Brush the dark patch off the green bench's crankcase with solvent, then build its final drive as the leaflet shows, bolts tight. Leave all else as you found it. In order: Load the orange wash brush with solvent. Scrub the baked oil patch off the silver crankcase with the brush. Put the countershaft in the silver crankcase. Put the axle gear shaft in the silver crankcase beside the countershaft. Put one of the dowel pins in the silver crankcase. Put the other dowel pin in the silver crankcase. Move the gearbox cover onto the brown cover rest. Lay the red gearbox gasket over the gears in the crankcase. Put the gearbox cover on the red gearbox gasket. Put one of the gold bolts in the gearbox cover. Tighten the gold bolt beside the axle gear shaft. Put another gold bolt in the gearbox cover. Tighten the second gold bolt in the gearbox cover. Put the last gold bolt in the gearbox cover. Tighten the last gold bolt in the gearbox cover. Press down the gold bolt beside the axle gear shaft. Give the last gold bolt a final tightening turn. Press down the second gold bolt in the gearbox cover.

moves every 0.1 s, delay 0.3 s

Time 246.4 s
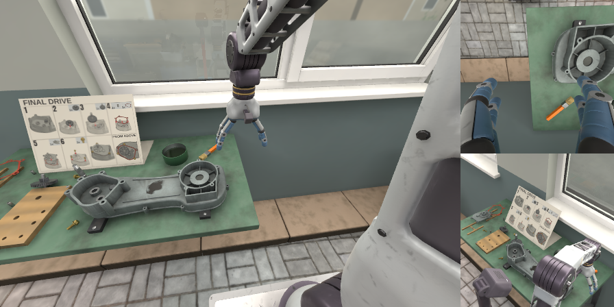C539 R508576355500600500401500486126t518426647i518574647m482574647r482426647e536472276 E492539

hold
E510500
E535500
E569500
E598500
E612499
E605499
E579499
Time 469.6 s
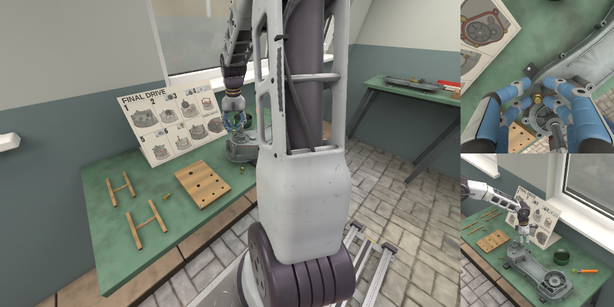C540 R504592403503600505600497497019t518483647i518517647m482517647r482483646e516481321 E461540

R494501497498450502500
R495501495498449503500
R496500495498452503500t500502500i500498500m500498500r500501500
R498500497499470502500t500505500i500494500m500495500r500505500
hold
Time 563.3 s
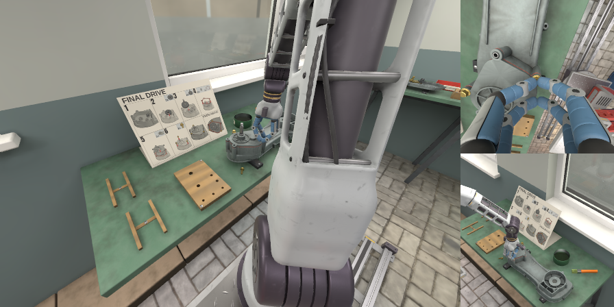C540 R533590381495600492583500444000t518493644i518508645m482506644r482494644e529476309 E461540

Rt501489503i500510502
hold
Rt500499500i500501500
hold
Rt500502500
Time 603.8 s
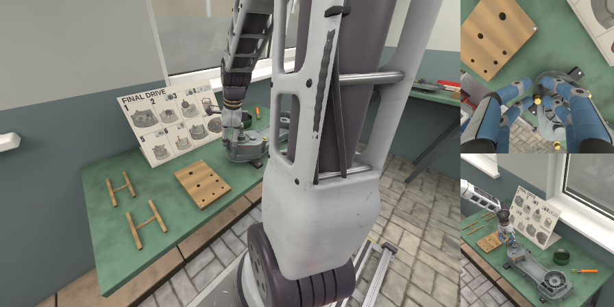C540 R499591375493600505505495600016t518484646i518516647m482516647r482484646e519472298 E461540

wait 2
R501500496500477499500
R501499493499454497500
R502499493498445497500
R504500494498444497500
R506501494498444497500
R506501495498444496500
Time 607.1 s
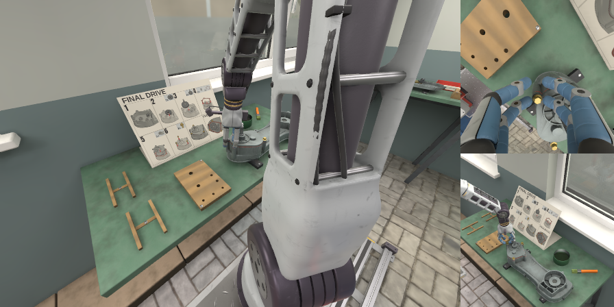C540 R499591374494600503482495598017t518483647i518516646m482517647r482483646e519472298 E461540

R506500496498444497500
R507500498498444497500
R507500499498444497500t500502500i500499500m500498500r500501500
R508500500498444496500t500505500i500496500m500495500r500504500
R507500501498448496500t500505500
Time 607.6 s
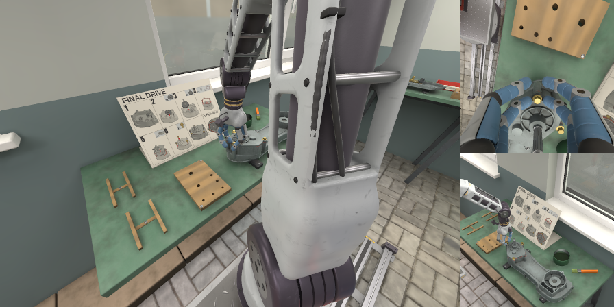C540 R502591371500600496406501534017t518483647i518516646m482517647r482483646e519473300 E461540

R504500501499467498500t500505500i500496500m500495500r500504500
R501500500500491500500i500496500m500496500r500501500
R497500499501521501500t500503498i500495498m500494497r500506497
R494501499501545502500t500508496i500488495m500486494r500514494
R493501500502555503500t500511494i500484492m500481491r500519491
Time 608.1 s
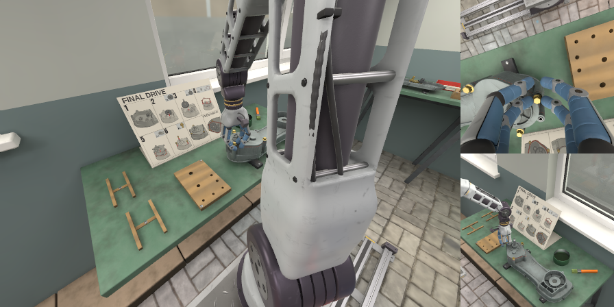C540 R505591371508600496411505455007t518489647i518512646m482513647r482485647e518473300 E461540

R493500501502556503500t500510495i500486493m500481491r500520491
R493500502502556504500t500502499i500496498m500492496r500510496
R493500504502556504500t500497501i500504501m500500499r500502499
R494500505502556503500t500496501
R495500506502556503500i500504501m500499500
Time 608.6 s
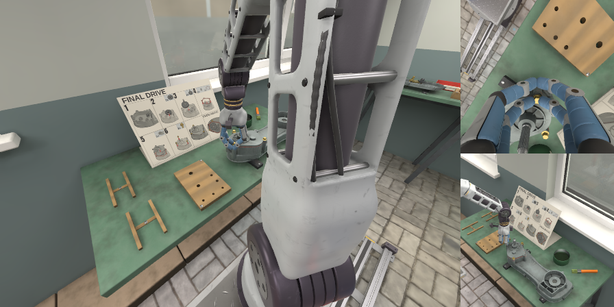C540 R502591371501600496404502528000t518494644i518505644m482509645r482488645e519473300 E461540

R497500507502556503500t500497501i500504501m500501500r500501500
R498500507502552503500t500495501i500506502m500504501r500498501
R499500504501533502500t500493501i500507502m500506501r500496501
Rm500505501
hold
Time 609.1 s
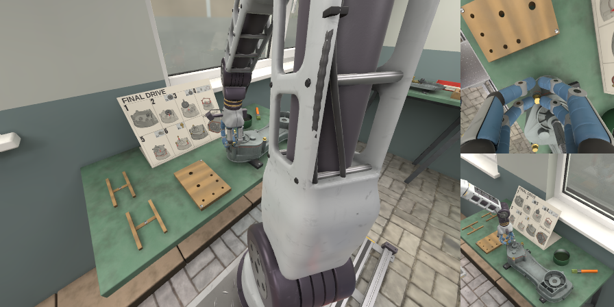C540 R499591374494600504485495599005t518489645i518510645m482512646r482487646e519472298 E461540

R500500500500500500500
hold
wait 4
R501500497499477499500
R501499494499454498500
R502499493498445497500
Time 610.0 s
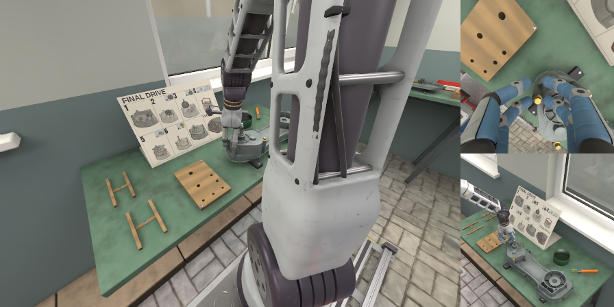C540 R499591375494600505505495600018t518483646i518516647m482517647r482483646e519472298 E461540

R504500493498444497500
R505501494498443497500
R506500496498444497500
R507500497498444496500
R508500499498444497500t500501500i500498500m500498500r500501500
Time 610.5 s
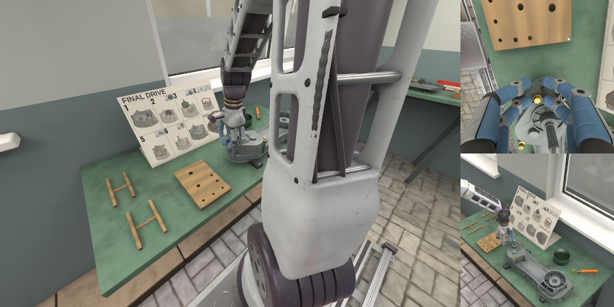C540 R500591372495600499436498576018t518483646i518517647m482517647r482483646e519473299 E461540

R508500500498444497500t500504500i500495500m500495500r500505500
R507500502498448497500
R504500501499467498500t500504500i500495500m500495500r500505500
R501501500500492499500t500504501m500499500r500500499
R497501499501521501500t500503498i500494497m500493497r500507497
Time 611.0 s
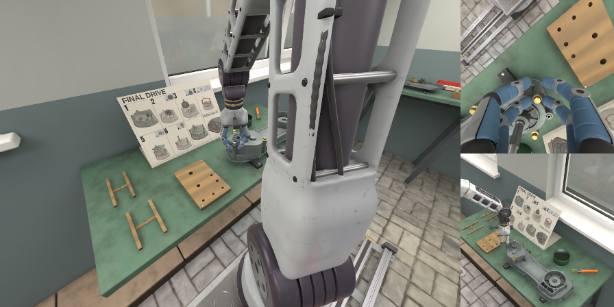C540 R505591371506600495404504473013t518485646i518514647m482515647r482485647e518473300 E461540

R494501499502544502500t500507496i500487493m500485493r500515493
R493501500502554503500t500512493i500481489m500478489r500523489
R492500500502556503500i500484491m500478489r500523489
R493500502502557503500t500503499i500494498m500488495r500514495
R493500503502556504500t500496502i500505503m500498500r500504499
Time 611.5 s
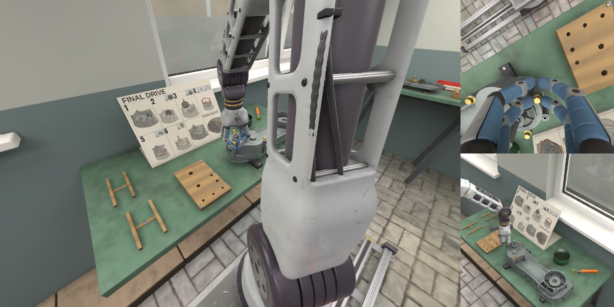C540 R504591371504600496400504496000t518492644i518505643m482511646r482487646e518473300 E461540

R494500505502556504500t500495501i500505502
R495500506501556504500r500504499
R497501507501556503500t500497500i500504501m500499499r500502499
R498501506502552503500t500496501i500507502m500503500r500499500
R499500504502533502500t500496502i500508502m500505500r500496500
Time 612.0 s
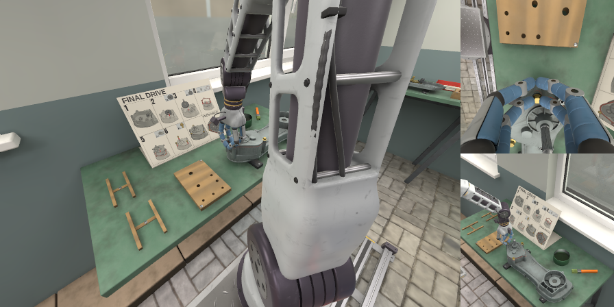C540 R500591373495600500447497585003t518489645i518507645m482511646r482487646e519473299 E461540

R500500502501512501500i500507501
R500500501500502500500m500503501r500496501
R500500499500496500500r500498500
R500499496499477499500m500501500
R501499494498456498500
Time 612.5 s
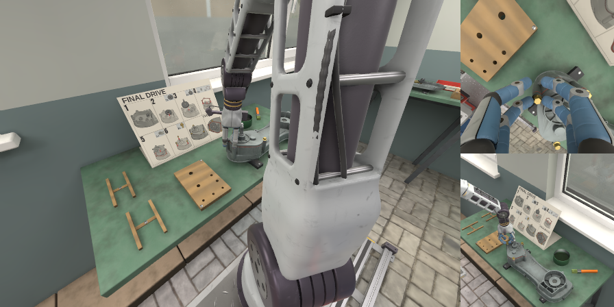C540 R499591375493600506505494600016t518484647i518515646m482516646r482485646e519472298 E461540

R503500494498446497500
R504501493498444497500
R505501494498444497500
R506500496498444497500
R507500497498443496500
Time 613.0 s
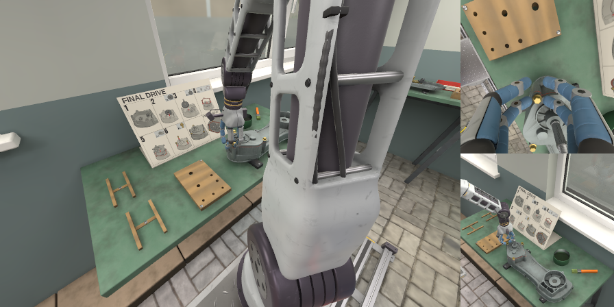C540 R500591373494600500453497588018t518483647i518517646m482517646r482483646e519472299 E461540

R507500499498444497500t500502500i500499500m500499500r500501500
R507500500498444497500t500506500i500496500m500495500r500504500
R507500501499448497500
R504500501499467498500i500496500m500495500r500504500
R501500501500492499500t500502500i500496500m500496500r500505500
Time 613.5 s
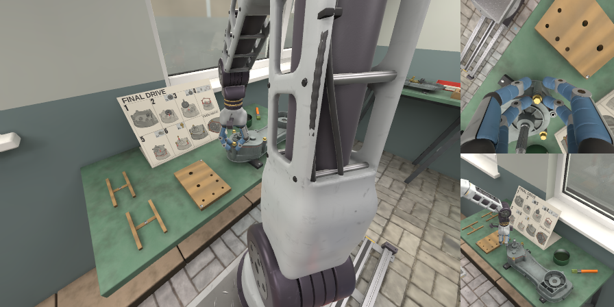C540 R504591371504600495400503493017t518484647i518517646m482517646r482483646e518473300 E461540

R497501500501521501500t500503499i500497499m500497499r500504499
R494501498502544502500t500507497i500491496m500490496r500510496
R493501499502555503500t500511494i500486493m500484492r500516492
R493500501502556504500t500508496i500489495m500485493r500514493
R493500502501556504500t500503499i500496499m500490496r500509496
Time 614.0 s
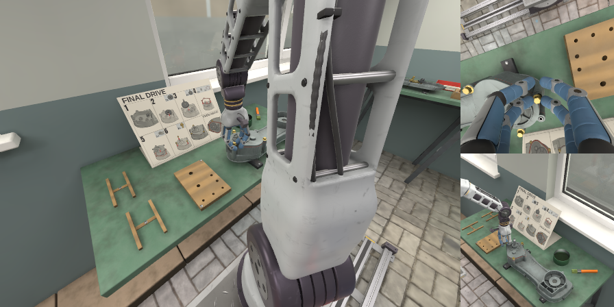C540 R505591371506600496406505467006t518490647i518511646m482513647r482486647e518473300 E461540

R493500504501556503500t500498501i500503501m500497499r500502499
R494500505502556503500t500497501i500503501
R495500506502556503500t500498500r500503499
R497500506502556504500t500497501i500503501m500499499r500502500
R498500506502553503500t500494501i500505501m500502500r500499500
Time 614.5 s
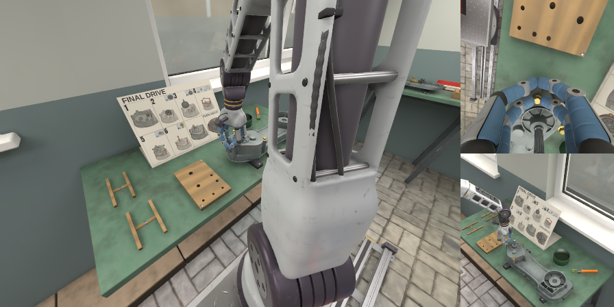C540 R501592372497600497423500564000t518494645i518507644m482512646r482487646e519473300 E461540

R499500504502533502500t500492501i500507501m500504500r500497500
R500500502501512501500t500493501i500506502m500503500r500496501
Ri500504501m500503500
Rm500501500
hold
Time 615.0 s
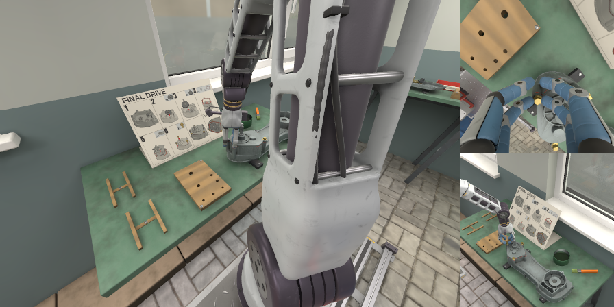C540 R499592375493600506505494600013t518486646i518514646m482515646r482485646e519472298 E461540

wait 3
R500499497499477498500
R501499494498453497500
R503500493498444497500
R504501493498444497500
R505501494498444497500
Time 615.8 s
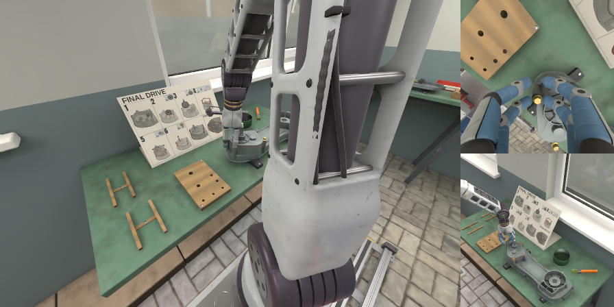C540 R499591374494600504492495600018t518483647i518517647m482517646r482483647e519472298 E461540

R506500496498444497500
R507500497498444497500
R507500499498444496500t500502500i500498500m500499500r500503500
R507500500498444496500t500505500i500495500m500495500r500506500
R507500501498448497500t500505500
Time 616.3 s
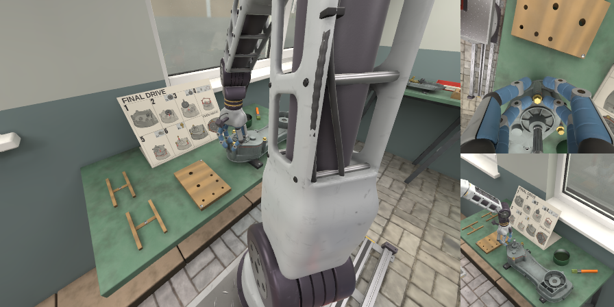C540 R502591371499600496406501534018t518483647i518517647m482517646r482483647e519473300 E461540

R505500501499467498500t500505500i500495500m500495500r500505500
R501500501500492499500t500502499i500498499m500498499r500505498
R497501499501522501500t500507497i500490496m500489496r500513495
R494501499501544503500t500511495i500484493m500483492r500519491
R492500499502554503500t500511495i500484493m500482492r500520491
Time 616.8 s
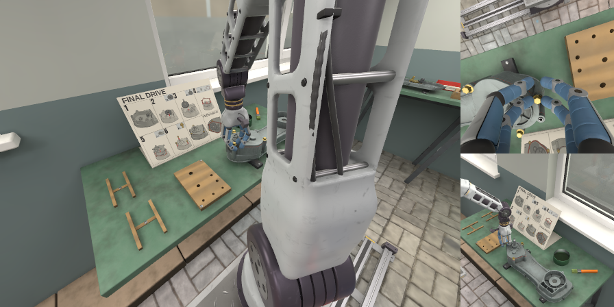C540 R506591371508600496411505455007t518489647i518512647m482513647r482487648e518473300 E461540

R492501501502556503500t500505497i500492496m500486494r500516492
R492501502502556504500t500498501i500502501m500498500r500506498
R493500503502556504500i500503501
R494500505502556503500t500498501
R495500506501556503500
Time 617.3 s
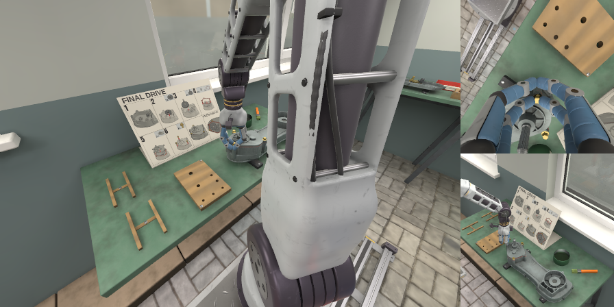C540 R502592371500600496407501537000t518494644i518505644m482510645r482488647e519473300 E461540

R497501507502556504500t500498500i500502500m500499499r500504498
R498501507502552504500t500495501i500506501m500503500r500499499
R499500504501533502500t500492501i500508502m500505500r500495500
R499500502i500507502
R500500501500502500500m500503500r500495500
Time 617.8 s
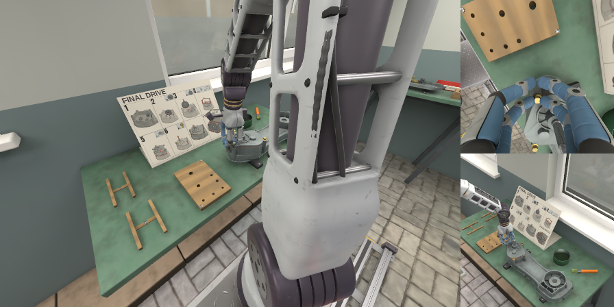C540 R499591374494600504485495599002t518491646i518509645m482512646r482488647e519472298 E461540

R500500500500496500500r500498500
R501499496500477499500i500501500
R501499493499456498500
R502500493498446497500
R504501494498444497500
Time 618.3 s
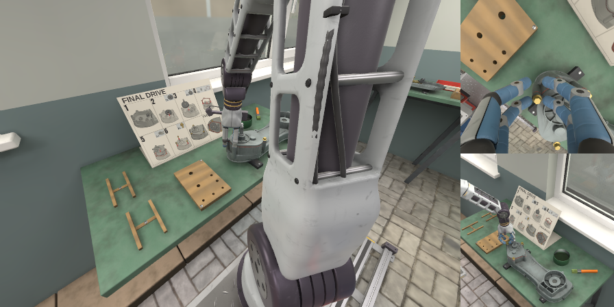C540 R499591375493600505503495600017t518483647i518516647m482517646r482483647e519472299 E461540

R505501495498444497500
R506500496498444496500
R507500497498444496500
R508500498498444497500t500502500i500498500m500499500r500502500
R508500500498444497500t500505500i500495500m500495500r500505500
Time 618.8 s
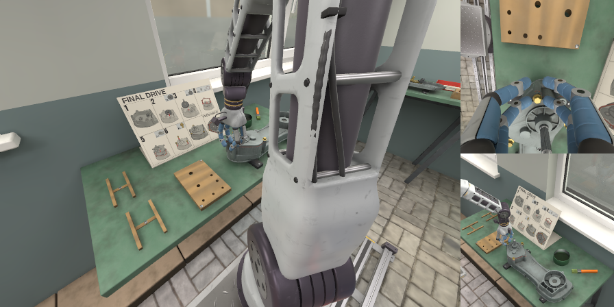C540 R501591371498600497415500553018t518483647i518517647m482517646r482482647e519473300 E461540

R507500501498447497500i500495500
R504500502499467498500t500505500i500495500m500495500r500505500
R501500501500492499500t500501499i500498499m500499499r500502499
R497501499501521501500t500504498i500493497m500493497r500508497
R494501498501544502500t500508495i500486493m500486493r500515493
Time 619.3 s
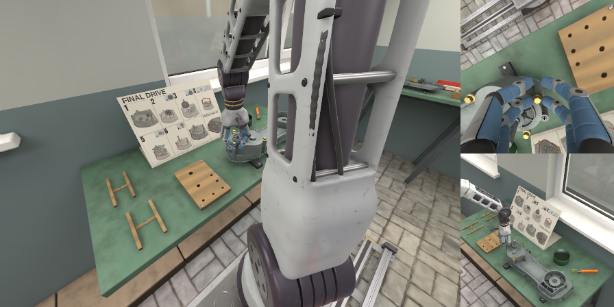C540 R505591371506600496407504464010t518487647i518513647m482514647r482486647e518473300 E461540

R492500499502555503500t500513494i500480490m500479490r500522489
R492500501502556503500t500512494i500483491m500478489r500523488
R493500502502556504500t500505498i500493497m500487495r500514494
R493500504502556504500t500497502i500504502m500498500r500503499
R494500505502556503500t500496502i500505502r500501500
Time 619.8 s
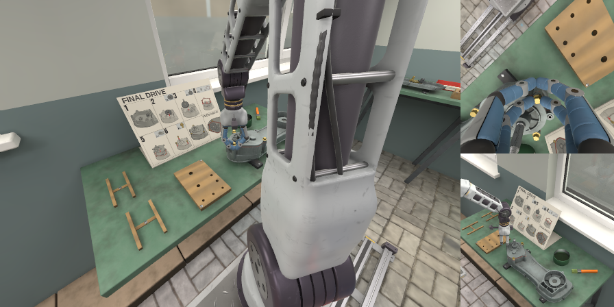C540 R503592370502600496402503517000t518493644i518504643m482511645r482488646e518473300 E461540

R495500506502556503500t500497501
R497500507502556504500t500497500i500504501m500499499r500501500
R498500507502553504500t500495501i500507502m500502500r500498501
R499500504501533502500t500494501i500508502m500504500r500496501
R500500501500512501500m500504500r500496500
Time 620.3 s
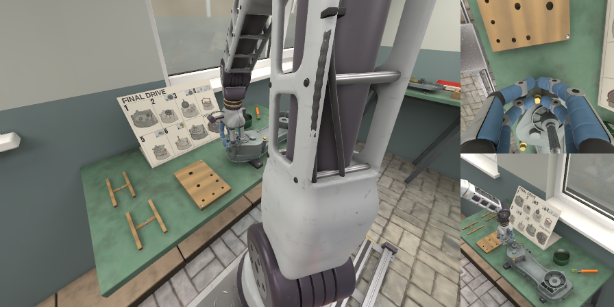C540 R499592373494600502465496594003t518490646i518508645m482512646r482488646e519472299 E461540

R500500500i500504500r500497500
hold
hold
hold
hold
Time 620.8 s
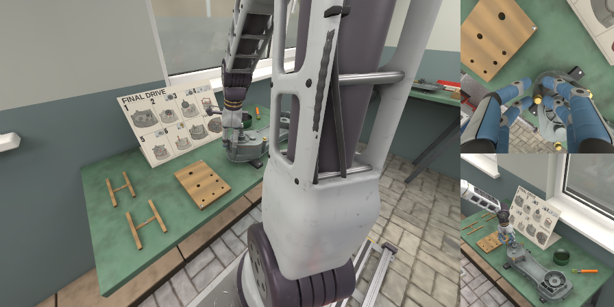C540 R499592375493600505505495600017t518483646i518516647m482517646r482483646e519472298 E461540

hold
R501500497500477498500
R502500494499453497500
R502500493498444497500
R504501493498444497500
R505501494498444497500
R506500496498444497500
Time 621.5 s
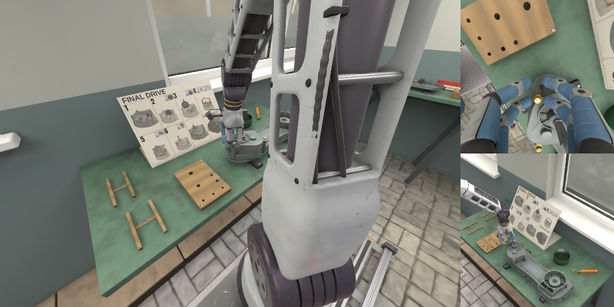C540 R500591373494600502462496592018t518483646i518517646m482517646r482483646e519472299 E461540

R507500498498444496500
R507500499498444496500
R507500500498444497500
R507499501498448497500t500501500i500499500m500499500r500501500
R505499501499467498500t500505500i500495500m500496500r500505500
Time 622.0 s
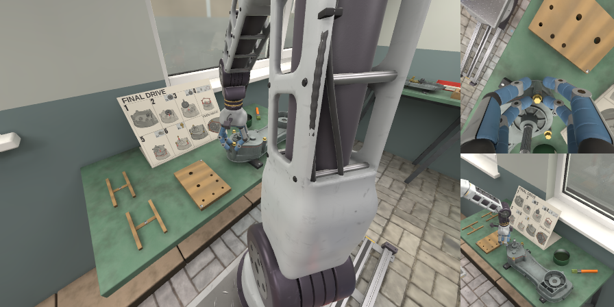C540 R503592371502600495401502513018t518483646i518517646m482517646r482483646e519473300 E461540

hold
Rt500505500i500495500m500496500r500505500
Rt500503500i500496500m500495500r500501500
R499500500500500500500t500502499i500496498m500496498r500505498
Rt500506497i500490495m500489495r500512495
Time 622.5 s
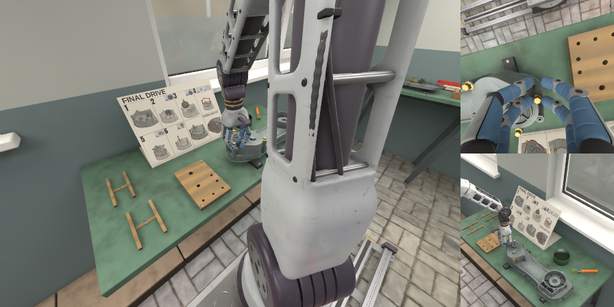C540 R506591371507600496411505455009t518488646i518513646m482514646r482486647e518473300 E461540

R500501500t500510495i500485492m500483492r500519491
Rt500509495i500486493m500483492r500520491
Rt500505497i500493497m500487494r500515493
Rt500498501i500503502m500498499r500505498
Rt500496501i500505502r500504498
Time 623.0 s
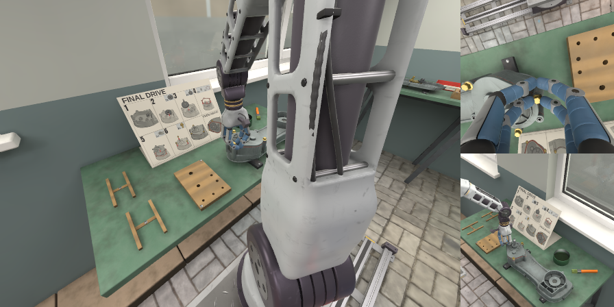C540 R505592371508600496411505454000t518493644i518505643m482511645r482488646e518473300 E461540

Rt500497501
Rt500501499i500499499m500494498r500508497
Rt500507497i500490496m500487495r500515494
Rt500511495i500485493m500482492r500520491
Ri500488494
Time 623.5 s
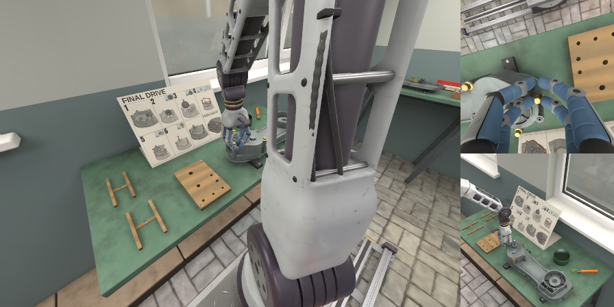C540 R505592371507600496411505455003t518490645i518509645m482512646r482487646e518473300 E461540

Rt500501500i500498499m500492497r500510496
Rt500496502i500505502m500499500r500504499
hold
hold
Rt500504498i500495498m500491496r500511496
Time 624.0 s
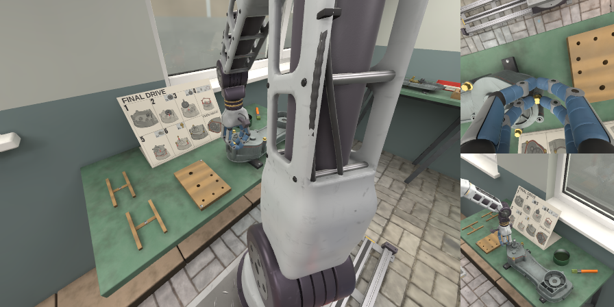C540 R505592371507600496411505455000t518493644i518505643m482511645r482488646e518473300 E461540

Rt500510496i500487494m500484493r500518492
Rt500510495i500485493m500482492r500519491
Rt500505498i500492497m500487495r500515494
Rt500497501i500503501m500497499r500505498
Rt500496502i500505502m500499500r500504499
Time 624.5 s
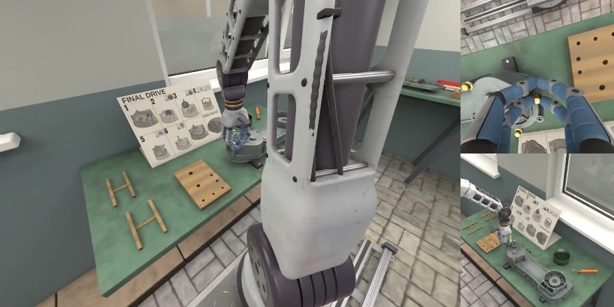C540 R505592371507600496411505455000t518494644i518505643m482511645r482488646e518473300 E461540

Rt500496500
Rt500500499i500500499m500495498r500507497
Rt500507497i500491496m500487495r500515494
Rt500510496i500486493m500482492r500520491
Rt500509496i500487494m500483492r500519491
Rt500504498i500493497m500487494r500515493
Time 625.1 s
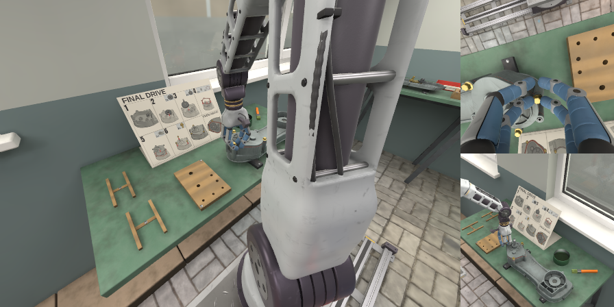C540 R505592371507600496411505455003t518490645i518509645m482512646r482487646e518473300 E461540

Rt500497501i500504502m500498499r500505498
Rt500496502i500505502m500499500r500504499
hold
Rt500501500i500500499m500495498r500507497
Rt500507497i500491496m500487495r500515494
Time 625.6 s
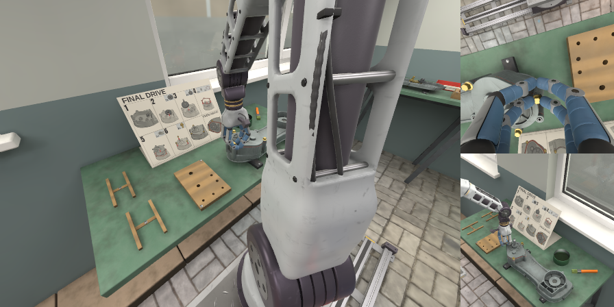C540 R505592371507600496411505455000t518491645i518507644m482512646r482487646e518473300 E461540

Rt500510495i500486493m500482492r500520491
Rt500509496m500483492r500519491
Rt500501500i500498500m500492497r500510496
Rt500496502i500505503m500499500r500504499
Rt500496501i500505502
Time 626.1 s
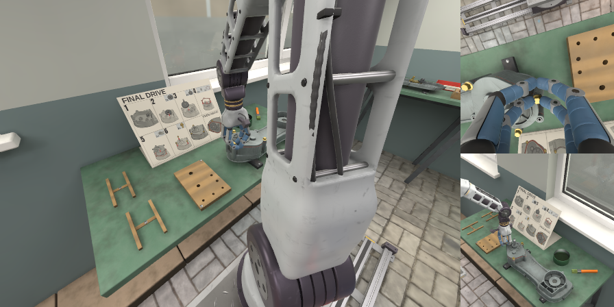C540 R505592371507600496411505455000t518494644i518505643m482511645r482488646e518473300 E461540

hold
Rt500504498i500495497m500491496r500511495
Rt500510496i500487494m500484493r500518492
Rt500510496i500486494m500483492r500519491
Rt500505498i500493497m500487494r500515493
